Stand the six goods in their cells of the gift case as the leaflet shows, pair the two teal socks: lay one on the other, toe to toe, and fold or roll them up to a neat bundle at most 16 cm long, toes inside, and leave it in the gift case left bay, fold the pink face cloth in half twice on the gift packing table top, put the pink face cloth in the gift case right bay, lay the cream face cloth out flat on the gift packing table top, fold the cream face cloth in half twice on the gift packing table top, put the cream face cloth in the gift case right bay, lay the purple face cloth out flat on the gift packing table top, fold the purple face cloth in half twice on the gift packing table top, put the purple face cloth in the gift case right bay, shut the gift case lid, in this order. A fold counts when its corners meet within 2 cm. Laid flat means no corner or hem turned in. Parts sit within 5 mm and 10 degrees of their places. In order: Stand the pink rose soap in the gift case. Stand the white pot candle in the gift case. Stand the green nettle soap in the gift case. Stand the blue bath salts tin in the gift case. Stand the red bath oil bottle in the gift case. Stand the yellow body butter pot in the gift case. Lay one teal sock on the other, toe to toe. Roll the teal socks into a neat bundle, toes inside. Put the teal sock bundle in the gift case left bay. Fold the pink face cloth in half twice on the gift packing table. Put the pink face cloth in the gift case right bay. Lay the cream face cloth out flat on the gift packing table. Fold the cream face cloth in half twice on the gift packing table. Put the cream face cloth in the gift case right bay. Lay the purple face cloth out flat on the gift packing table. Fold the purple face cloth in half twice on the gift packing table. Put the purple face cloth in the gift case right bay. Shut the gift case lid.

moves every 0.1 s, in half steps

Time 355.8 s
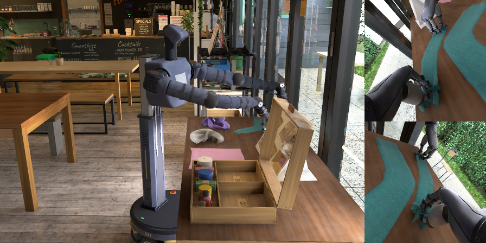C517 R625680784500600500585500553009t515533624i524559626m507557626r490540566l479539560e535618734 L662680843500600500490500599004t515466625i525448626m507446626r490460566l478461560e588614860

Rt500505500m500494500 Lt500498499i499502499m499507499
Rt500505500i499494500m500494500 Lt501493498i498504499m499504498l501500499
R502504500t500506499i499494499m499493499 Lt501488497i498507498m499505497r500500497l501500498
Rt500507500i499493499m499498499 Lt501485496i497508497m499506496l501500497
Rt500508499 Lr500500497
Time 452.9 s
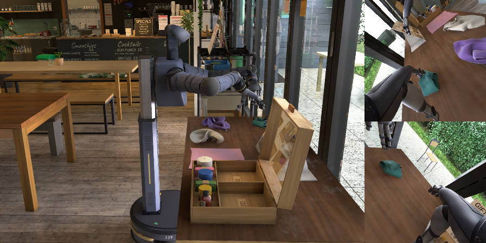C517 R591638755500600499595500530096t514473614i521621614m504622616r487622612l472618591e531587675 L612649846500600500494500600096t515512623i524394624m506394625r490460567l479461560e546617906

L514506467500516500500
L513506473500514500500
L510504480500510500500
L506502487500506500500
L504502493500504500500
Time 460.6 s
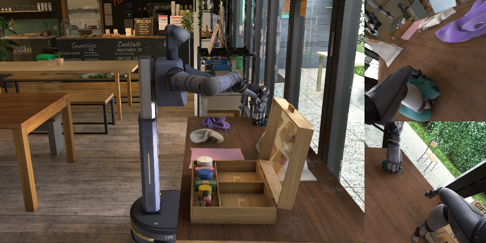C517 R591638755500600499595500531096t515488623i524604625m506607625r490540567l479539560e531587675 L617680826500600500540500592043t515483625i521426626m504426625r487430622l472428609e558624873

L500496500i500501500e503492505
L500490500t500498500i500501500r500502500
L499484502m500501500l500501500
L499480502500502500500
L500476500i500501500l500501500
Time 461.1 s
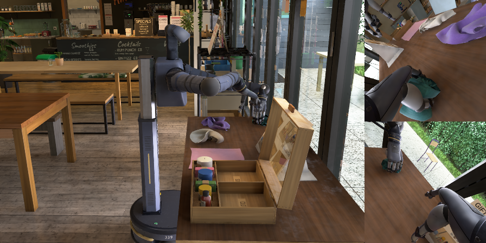C517 R591638755500600499595500531096t515488623i524604625m506607625r490540567l479539560e531587675 L617677826500600500541500591041t516482625i521427625m505427625r487432622l473430609e559622875

L500472500500500500500m499501500r500501500l500501500
L500472500t499499500i500501500
L500476500t499498500l500501500
L500480500i500501500m500501500r500501500l500501500
L500484500
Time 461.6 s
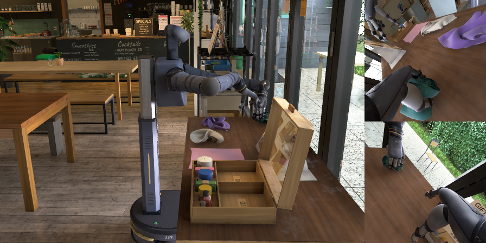C517 R591638755500600499595500531096t515488623i524604625m506607625r490540567l479539560e531587675 L617671826500600500541500591038t515481625i521428625m504428625r487433622l472431609e559620876

L498488499i500501500m500501500r500502499l500501500
Lt500498500i500501500m500501500l500502500
L500498500
Li500501500m500501500
Li500502500m500501500r500501500
Lm500502500l500501500
Lt500498500
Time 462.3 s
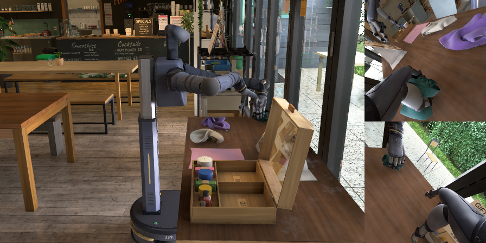C517 R591638755500600499595500531096t515488623i524604625m506607625r490540567l479539560e531587675 L617669826500600500541500591035t515480625i521430625m504430625r487435621l472433609e559620877

Li500501500r500502500
L500494500i500501500m500501500l500501500
L500484500t500498500l500502500
L500470500i500501500m500501500r500501500
L499456502i500502500m500501500r500501500
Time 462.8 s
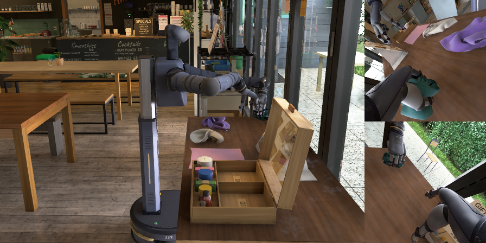C517 R591638755500600499595500531096t515488623i524604625m506607625r490540567l479539560e531587675 L617664826500600500541500591032t515478625i521431626m504432625r487436621l472435609e559618877

L497442501500498500500t500498500m500502500r500502500l501501500
L494432498500496500500
L485436493500490500500t500497500i500501500l501502500e497480530
Re498492499 L473452492500480500500i500502500m500501500r500502500l500502500
L465468491500474500500m500501500
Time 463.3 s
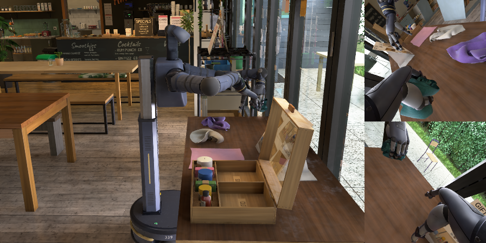C517 R591638755500600500595500531096t515488623i524604625m506607625r490540567l479539560e531587675 L613649824500600500531500595028t516476625i521433626m504433625r487439622l473437609e559614884

L463476491500472500500t499497499m500502500
L464478489499472502500i500502500r500502500l500502500
L464480489497472501500
L464480489498472499500
L464480489500472500500m500501500
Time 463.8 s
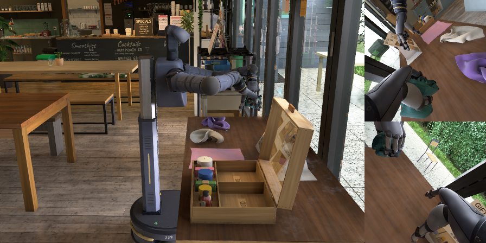C517 R591638755500600500595500531096t515488623i524604625m506607625r490540567l479539560e531586675 L604644822500600500507500600025t515475624i521435626m504435625r487440622l472439609e553617896

L464480489499472502500
L466480489499472502500
L468482490500474500500
L471484491500480500500t500498500
L479488493500484500500
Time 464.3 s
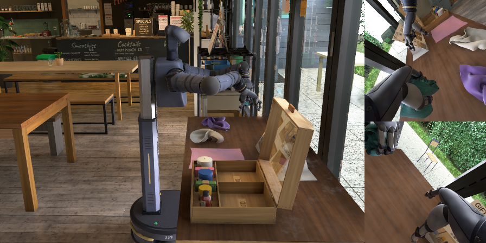C517 R591638755500600499595500531096t515488623i524604625m506607625r490540567l479539560e531586675 L595639819500600500482500598024t515474624i521435626m504436625r487440622l472439609e549617903

L487492496500490500500
L492496498500494500500i500501500m500501500r500501500l500501500
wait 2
Lt500498500i500502500r501502500
Lm500501500
Ll500501500
Lt500497500
Lm500501500r500502500l500502500
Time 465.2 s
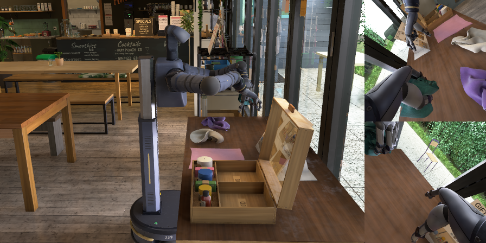C517 R591638755500600499595500531096t515488623i524604625m506607625r490540567l479539560e531586675 L593638818500600500478500597021t515473625i521437626m504437626r488442622l472440610e548617904

Li500502500 B500500498
Lm500502500 B500500492
Lt500497499i500502499 B500500485
L500500500i500502499r500502499l501501500 B500500478
L501500498m500502499 B500500472
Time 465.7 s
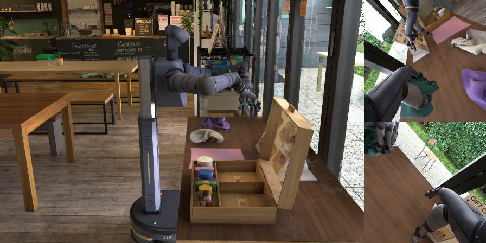C517 R589638749500600499597500526096t515488623i524604625m506607625r490540567l479539560e526586673 L594638812500600500483500598019t515472624i521438625m504439626r488443622l472442610e552617900

R499500498 Lt500497500 B500500466
B500500460
B500500454
B500500449
L498498498 B500500444
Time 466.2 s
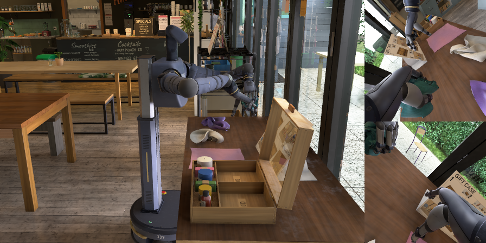C517 R578638729500600499600500509096t515488623i524604625m506607625r490540567l479539560e505586665 L594638791500600500499500600018t515471625i521438625m504439625r488444622l473442610e567617886

B500500439
R498500498 B500500434
B500500430
B500500427
B500500424
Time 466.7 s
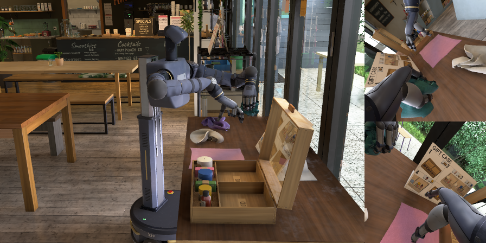C517 R558638706500600500599500486096t515488623i524604625m506607625r490540567l479539560e469586661 L588638762500600500522500597017t516471625i521438625m504439625r488444622l473442610e585617858

B500500421
Ll500501500 B500500419
B500500417
B500500415
B500500415
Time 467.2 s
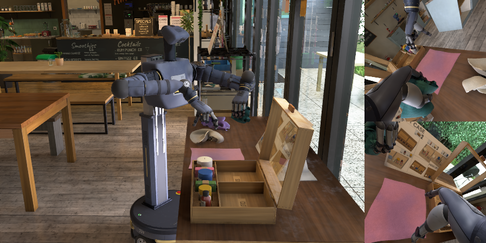C517 R521639681500600500589500453096t515488623i524604625m506607625r490540567l479539560e426586667 L568638724500600500554500584017t516471625i521439625m504440625r488444622l473443610e597617820

B500500415
B500500415
L500500500 B500500416
B500500418
B500500420
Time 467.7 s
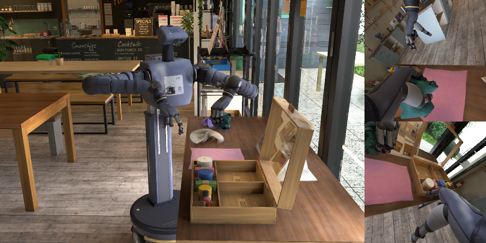C517 R481639670500600500570500428096t515488623i524604625m506607625r490540567l479539560e386586687 L539638696500600500577500563017t516471625i521439625m504440625r488444622l473443610e596617778

B500500422
B500500425
B500500428
B500500432
B500500437
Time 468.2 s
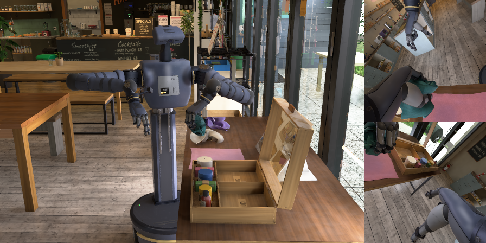C517 R445639672500600500548500412096t515488623i524604625m506607625r490540567l479539560e358586714 L508638681500600500592500540017t516471625i521439625m504440625r488444622l473443610e585617744

Lr500501500 B500500441
R502498501 B500500446
B500500452
B500500458
B500500463
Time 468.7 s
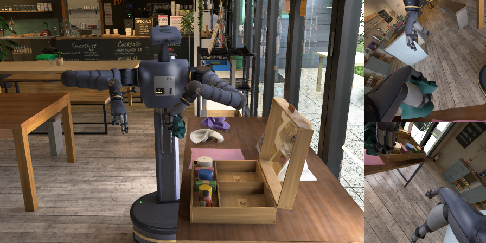C517 R423638678500600500532500405096t515488623i524604625m506607625r490540567l479539560e343586737 L487638676500600500597500524016t516471625i521439625m504440625r488444622l473443610e571617722

R503500499 L504500501 B500500469
B500500476
B500500482
B500500489
R502500500 B500500495
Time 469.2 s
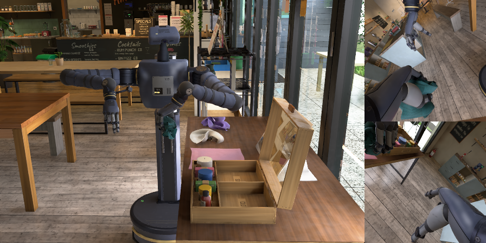C517 R413638682500600500523500403096t515488623i524604625m506607625r490540567l479539560e338586748 L476638675500600500599500515016t516471625i521439625m504440625r488444622l473443610e565617714

hold
Li500501500 B500500498
B500500497
B500500495
Lm500501500 B500500493
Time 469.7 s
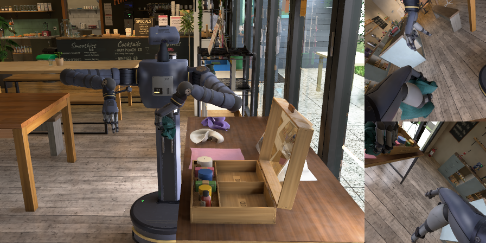C517 R412638683499600500522500402096t515488623i524604625m506607625r490540567l479539560e338586749 L475638675500600500599500514016t516471625i521439625m504440625r488444622l473443610e564617713

Li500501500 B500500492
Lr500501500 B500500491
B500500489
Lt499498500 B500500488
Li500501500l500501500 B500500487
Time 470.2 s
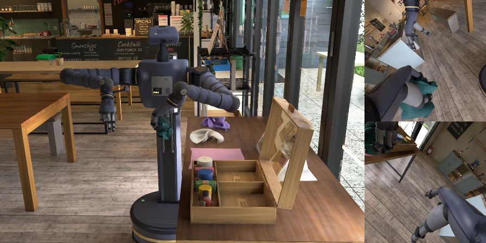C517 R407638685499600500518500402096t515488623i524604625m506607625r490540567l479539560e336586754 L470638675500600500599500510016t516470625i521439626m504440625r487445622l473443610e560617709

B500500486
Lt499497499i500502500m500501500r500502500 B500500485
Lm500502500 B500500484
Ll500501500 B500500484
B500500483
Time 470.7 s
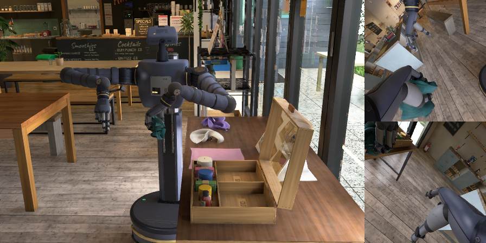C517 R400638689499600500513500401096t515488623i524604625m506607625r490540567l479539560e333586762 L462638675500600500600500504014t516470625i521440626m504441625r487446622l472444610e555617704

B500500483
B500500482
B500500482
B500500482
B500500483
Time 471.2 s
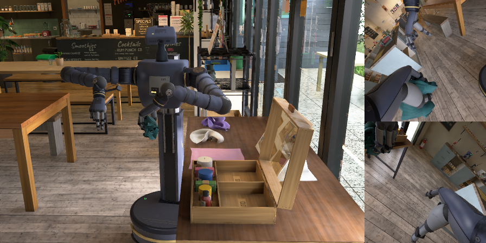C517 R394638693499600500506500400096t515488623i524604625m506607625r490540567l479539560e331586771 L455638676500600500600500498014t516469624i521440626m504441626r487446622l472445610e548617699

B500500483
B500500483
B500500484
B500500484
B500500485
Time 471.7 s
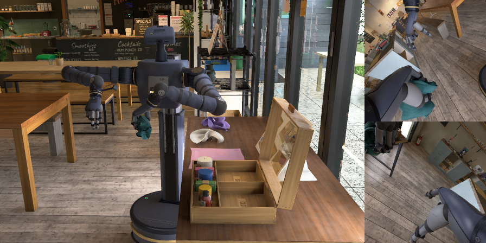C517 R386638699499600500500500400096t515488623i524604625m506607625r490540567l479539560e329586780 L446638677500600500600500491014t516469624i521440626m504441626r487446622l472445610e542617694

B500500486
B500500487
B500500488
B500500490
B500500491
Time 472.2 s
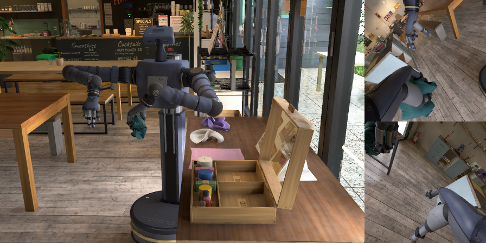C517 R382638702500600500495500400096t515488623i524604625m506607625r490540567l479539560e329586786 L440638678500600500599500487014t516469624i521440626m504441626r487446622l472445610e536617691

B500500492
B500500493
B500500495
B500500496
hold
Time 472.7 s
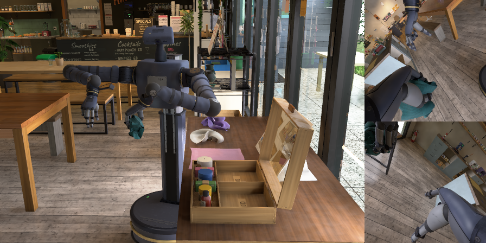C517 R380638704500600500493500400096t515488623i524604625m506607625r490540567l479539560e328586790 L438638679500600500599500485014t516469624i521440626m504441626r487446622l472445610e534617689

hold
hold
hold
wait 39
B507500500
B520500500
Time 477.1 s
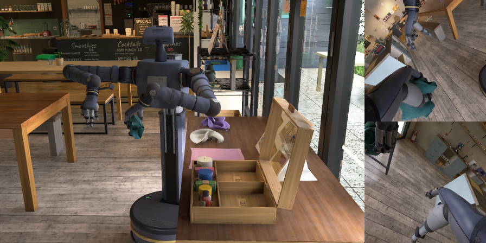C517 R379638703499600500493500400096t515488623i524604625m506607625r490540567l479539560e328586789 L437638678500600499599500485014t516469624i521440626m504441626r487446622l472445610e533617688

B535500500
B547500500
B555500500
B557500500
B554500500
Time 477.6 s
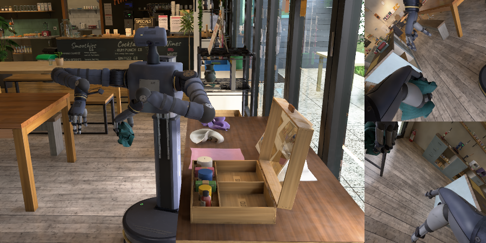C517 R370639676500600500493500400096t515488623i524604625m506607625r490540567l479539560e320586765 L428639651500600500599500485014t516469624i521440626m504441626r487446622l472445610e525617664

B548500500
B537500500
B523500500
B510500498
B508500488
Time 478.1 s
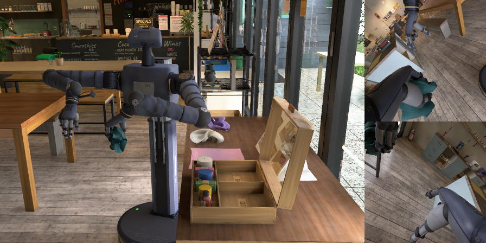C517 R365639663500600501493501400096t515488623i524604625m506607625r490540567l479539560e314586749 L423639637500600500599500484014t516469624i521440626m504441626r487446622l472445610e519617648

B516500471
R496502498 L496500498 B527499454
R491508491 B534498442
R491506495 L491506493 B538498436
L496500503 B538498437
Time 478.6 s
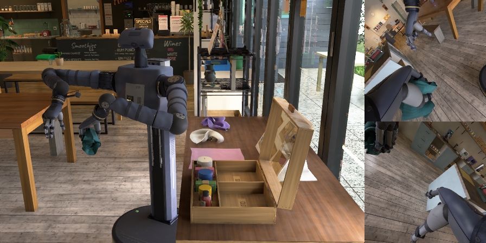C517 R341639667500600501473500404096t515488623i524604625m506607625r490540567l479539560e308586761 L393639631500600500594500465014t516469624i521440626m504441625r487446622l472445610e493617625

B534498443
B527499453
B518499470
R504498499 L504498500 B509500487
R506496500 L509496501 B509500498
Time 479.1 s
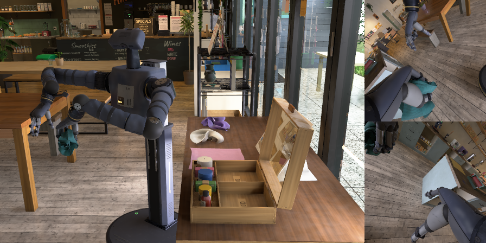C517 R326639672500600500462500408096t515488623i524604625m506607625r490540567l479539560e305586771 L373638630500600500589500454014t516469624i521440626m504441625r487446622l472445610e467617609

B518500502
B532500501
B544500500
R492508491 B553500500
B559500500
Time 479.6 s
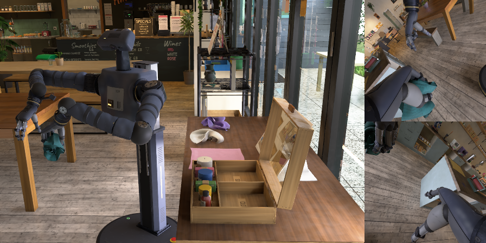C517 R313639655500600500462500408096t515488623i524604625m506607625r490540567l479539560e294586755 L360638612500600500589500454014t516469624i521440626m504441625r487446622l472445610e457617594

B562500500
B561500500
B558500500
B551500500
B541500500
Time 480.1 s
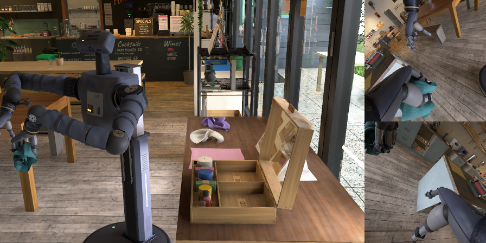C517 R294639630500600501462501408096t515488623i524604625m506607625r490540567l479539560e274586730 L341639587500600500589500454014t516469624i521440626m504441625r487446622l472445610e438617569

B529500500
L505496507 B516500500
B505500502
B500500507
B499500514
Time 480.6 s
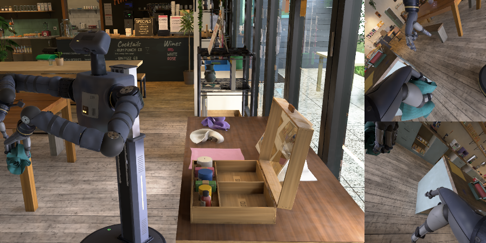C517 R292638625500600500463500407096t515488623i524604625m506607625r490540567l479539560e269586722 L340638583500600500589500455014t516469624i521440626m504441625r487446622l472445610e433617563

B500500521
B500500529
L501500497 B500500536
B500500542
R504498501 L504498501 B500500548
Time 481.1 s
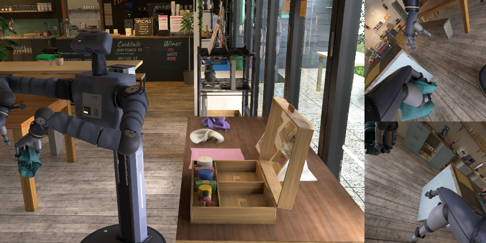C517 R301638610500600500475500403096t515488623i524604625m506607625r490540567l479539560e266586706 L354638575500600500594500467014t516469624i521440626m504441625r487446622l472445610e448617567

B499500554
R501500498 B500500560
B500500565
B500500569
B500500573
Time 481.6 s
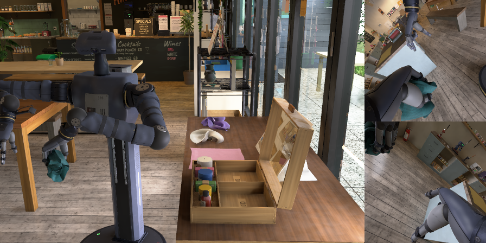C517 R321638590500600500496500400096t515488623i524604625m506607625r490540567l479539560e266586673 L380638566500600500599500488014t516470624i521440626m504441626r487446622l472445610e476617580

B500500576
L502500500 B500500579
R502500500 B500500581
B500500583
B500500584
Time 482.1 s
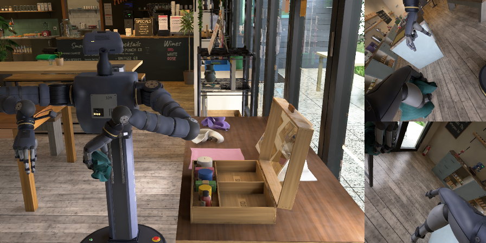C517 R359639567499600500529500404096t515488623i524604625m506607625r490540567l479539560e278586632 L422638565500600500598500521014t515470624i521440626m504441626r487446622l472445610e505617606

B500500584
B500500584
B500500583
B500500581
B500500578
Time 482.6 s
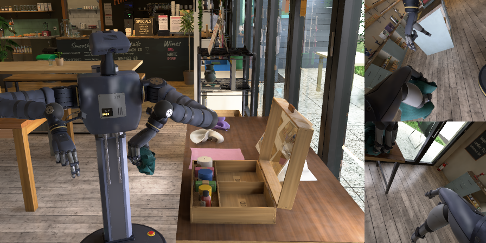C517 R399639559499600500557500418096t515488623i524604625m506607625r490540567l479539560e302586595 L460638576500600500586500550014t515470624i521440626m504441626r487446622l472445610e526617641

B500500575
B500500572
B500500568
B500500563
B500500558
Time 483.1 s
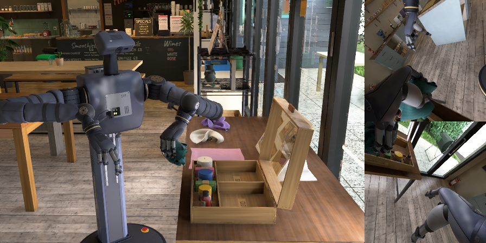C517 R430638561499600500575500434096t515488623i524604625m506607625r490540567l479539560e331586571 L485638592500600500572500569014t515470624i521440626m504441625r487446622l472445610e535617674

R497498500 B500500552
B500500546
L497498500 B500500540
B500500533
L499500498 B500500526
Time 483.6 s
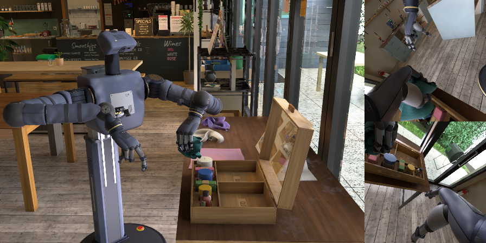C517 R452638567500600500586500448096t515488623i524604625m506607625r490540567l479539560e351586561 L501638607500600500559500581014t515470624i521440626m504441625r487446622l472445610e536617696

R497500499 L499500498 B500500519
B500500512
R497500499
hold
hold
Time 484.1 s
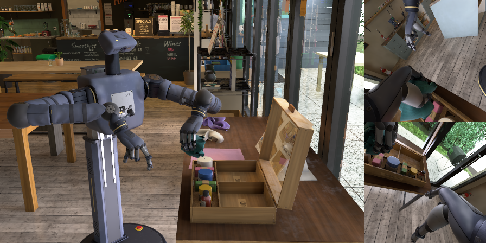C517 R456638568500600500587500451096t515488623i524604625m506607625r490540567l479539560e356586559 L504638610500600500556500583014t515470624i521440626m504441625r487446622l472445610e536617701

hold
L500500500
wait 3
L508500502500498500500
L521500504500494500500
L536498507500488500500
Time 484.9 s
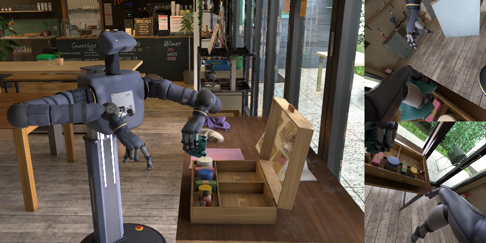C517 R455638568500600500587500451096t515488623i524604625m506607625r490540567l479539560e356586559 L507638610500600500554500584014t515470624i521440626m504441625r487446622l472445610e536617702

L547498510500486500500
L559500510500482500500
L566500510500480500500
L569500511500478500500
L570500513500478500500
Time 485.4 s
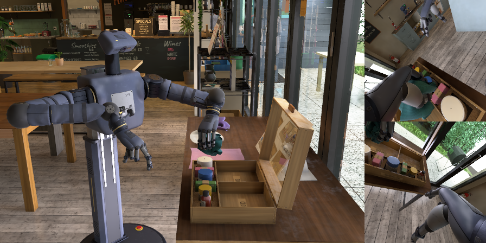C517 R455638568500600500587500451096t515488623i524604625m506607625r490540567l479539560e356586559 L523638613500600500538500593014t515470624i521440626m504441625r487446622l472445610e537616708

L570500513500478500500
L570500513499478498500
L572502512499478498500
L569504511500480500500
L566514510500480500500
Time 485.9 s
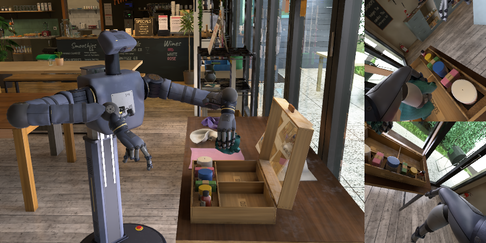C517 R455638568500600500587500451096t515488623i524604625m506607625r490540567l479539560e356586559 L543639616500600500519500598014t515470624i521440626m504441625r487446622l472445610e538615713

L565524509500480500500
L561532506502482499500
L554540506501484497500
L540552505499490498500e498510508
L525562504500494500500
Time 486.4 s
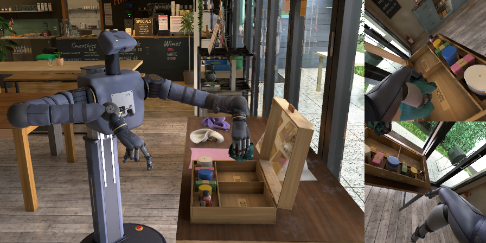C517 R455638568500600500587500451096t515488623i524604625m506607625r490540567l479539560e356586559 L557651618500600500505500600014t515470624i521440626m504441625r487446622l472445610e537617715

L513566502500496500500
L503570501
L500570500
L499570498
L500560500
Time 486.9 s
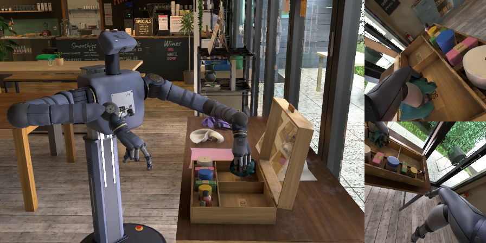C517 R455638568500600500587500451096t515488623i524604625m506607625r490540567l479539560e356586559 L558670618500600500504500600014t515470624i521440626m504441625r487446622l472445610e535624716

L498548501
L500532500
L500522500
hold
hold
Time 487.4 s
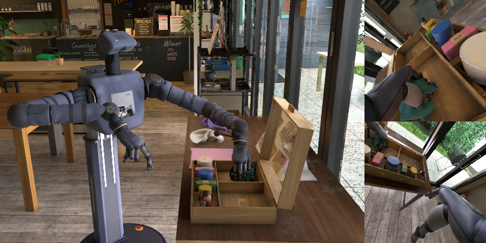C517 R455638568500600500587500451096t515488623i524604625m506607625r490540567l479539560e356586559 L558676618500600500504500600014t515470624i521440626m504441625r487446622l472445610e533628716

L500500500
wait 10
L500504500
L500506500
L498506501
L498506501
hold
